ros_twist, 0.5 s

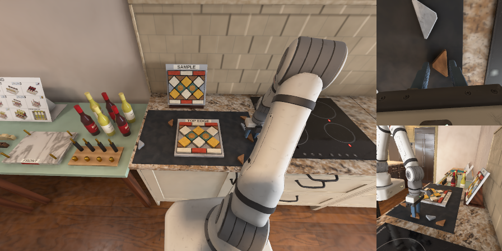R 484 -248 940, 0 0 -100, -13 -99 0, 37. Base. Camera 2 143 1603, 66 -5 -75, -8 -100 0

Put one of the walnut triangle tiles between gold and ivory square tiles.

twist: {linear: {x: -0.001, y: 0.000, z: -0.008}, angular: {x: 0.00, y: 0.00, z: 0.00}}
gripper: {position: 0.000}
cmd_vel: {linear: {x: 0.000, y: 0.000}, angular: {z: 0.000}}
